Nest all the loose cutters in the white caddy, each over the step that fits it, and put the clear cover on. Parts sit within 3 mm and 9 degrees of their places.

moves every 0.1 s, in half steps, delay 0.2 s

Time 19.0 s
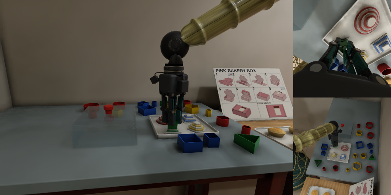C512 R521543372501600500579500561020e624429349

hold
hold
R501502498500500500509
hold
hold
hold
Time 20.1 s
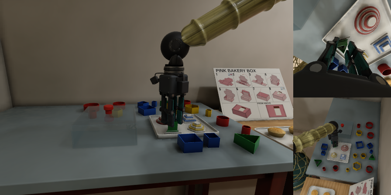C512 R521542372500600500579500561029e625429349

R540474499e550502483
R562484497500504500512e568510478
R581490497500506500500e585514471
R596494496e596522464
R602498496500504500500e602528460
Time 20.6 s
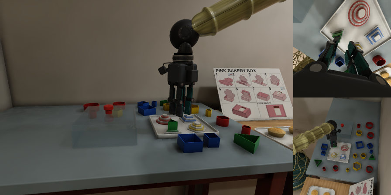C512 R530534372500600500581500559031e636428344

R606502497500506500500e605536457
R608502498499506497500e604544454
R606504497499506497500e600552451
R602506496501506498500e597558450
R594508497501506498500e589564453
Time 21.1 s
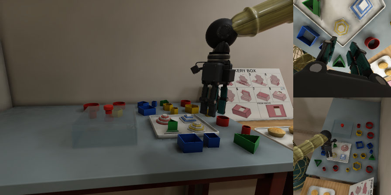C512 R557534371499600500583501555041e664437333

R579512497499506497500e581586466
R560518497e567604482
R544522500501504498500e547594490
R527522501e529564495
R511516497e511532499
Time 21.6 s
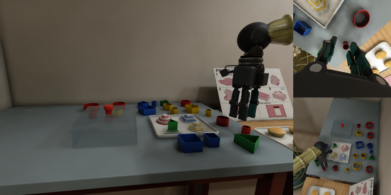C512 R580537371499600500586501551041e689459322

R503510499e502508501
Re497498501
hold
hold
hold
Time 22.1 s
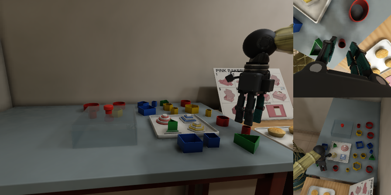C512 R584541371500600500586500550041e693468321

hold
hold
R499498497
R497498497
hold
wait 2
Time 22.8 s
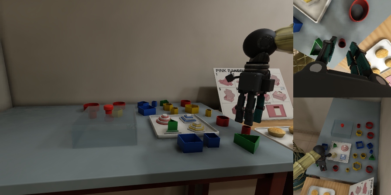C512 R584540370500600500586500550041e693468321

R499510502
R499520502
R497526501
R498526499
R498522499e498508506
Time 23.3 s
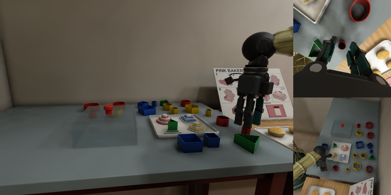C512 R584543371500600500586500550041e692468322

R498514499e499508504
Re499504502
R501500498
hold
R500500500500500500478
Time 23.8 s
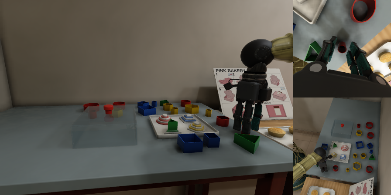C512 R584548371500600500586500550041e692469323

hold
hold
hold
hold
hold
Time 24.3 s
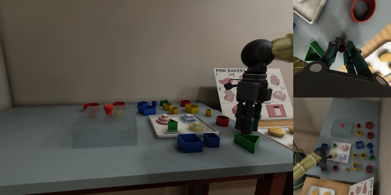C512 R584548371500600500586500550021e692469323

R496488501
R489476503
R472470508
R455472515
R436474523
R423474529e417428548
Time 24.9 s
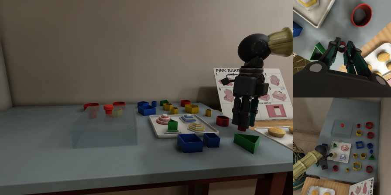C512 R580543372500600500586500550021e689465324

R413474533e409434552
R408476535500500500500e405442551
R404478536e402448550
R404478536e405458545
R404478536e407464541
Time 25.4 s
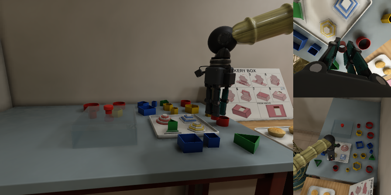C512 R558536381501600500587500550021e667446337

R404480536e405470538
R406480536e408476535
R411484534e414484531
R423492529e424490526
R437500526e438496522
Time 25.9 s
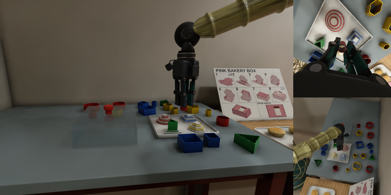C512 R532531390501600499586500550021e640436348

R452506518e452502518
R467512512e468506515
R483514507
R493512502
hold
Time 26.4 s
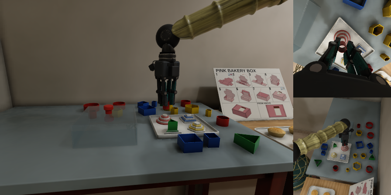C512 R518532395501600499587500550021e624435354

hold
hold
R500510500
R500518500
R500524500
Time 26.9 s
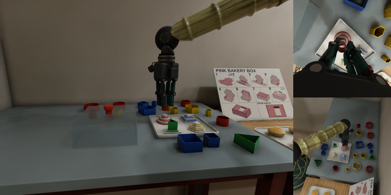C512 R518534396500600500587500550021e623436354

R500522500
R501518498
R500512500
R500506500
hold
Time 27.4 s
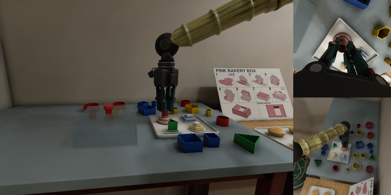C512 R518539396500600500587500550021e622437356

hold
R501500498500500500508
hold
hold
hold
R498492499
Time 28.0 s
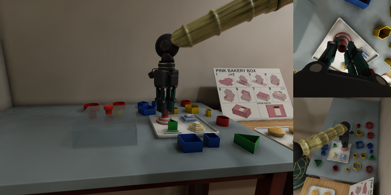C512 R518540396500600500587500550029e622438356

R498482499e505498497
R497470501e506494496
R495462503e501488492
R480462502e487488496
R460472506e468490502
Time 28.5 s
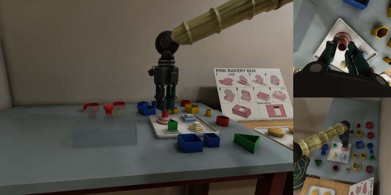C512 R518536396500600500587500550029e623437355

R437482511500500500522e444494511
R420490514e424498515
R406492516e410502517
R400496517e404506517
R397498519e401510514
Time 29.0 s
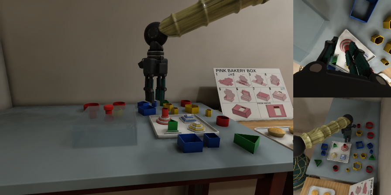C512 R505529398500600499587500550043e611435356

R397500519502500501500e401514512
R395500518e402520510
R397500519e401522505
R397500519e400526503
R395500518e399528498
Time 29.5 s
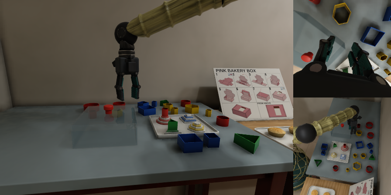C512 R478528403501600499587500550051e584438360

R398506517e400534497
R404514517e404540496
R417522515e415542495
R437534511e435540498
R461540508
